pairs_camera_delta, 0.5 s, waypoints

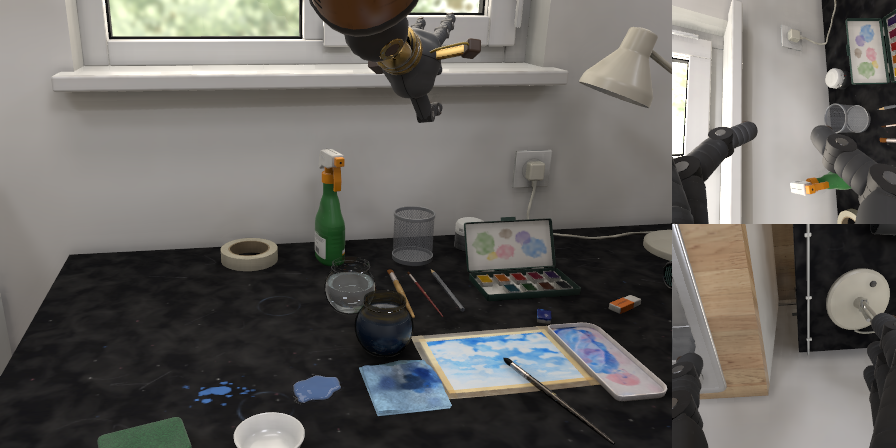R 951 -276 1219, -1 94 34, -99 5 -16, 126, tips 0 -75 145, 23 74 147, 0 74 147, -23 74 147. L 148 -204 966, 44 11 89, -4 99 -10, 42, tips 0 31 145, 23 -99 132, 0 -29 146, -23 -99 132. Camera 512, 1 -94 -34

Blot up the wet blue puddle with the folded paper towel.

R: position x=+0 y=+0 z=+0 | L: position x=-36 y=+43 z=+2 rotation rx=-16.8 ry=-13.9 rz=-37.1 grip=-1 thumb thumb_x=+0 thumb_y=+0 thumb_z=+0 index index_x=+0 index_y=-4 index_z=-3 middle middle_x=+0 middle_y=+1 middle_z=+0 ring ring_x=+0 ring_y=-4 ring_z=-3
